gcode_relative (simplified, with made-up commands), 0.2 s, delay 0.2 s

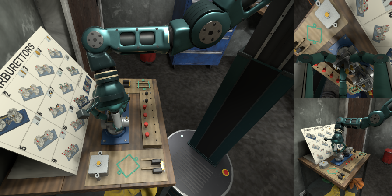R 499 -235 92, 0 0 -100, -33 -95 0, 37, tips 0 -27 137, 23 14 136, -23 13 136. Base. Camera 657 40 520, -52 -46 -72, -72 69 8

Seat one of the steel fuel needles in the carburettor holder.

G91 G1 X0.6 Y1.5 Z-0.1 A0.0 B0.0 C0.0 S37.9
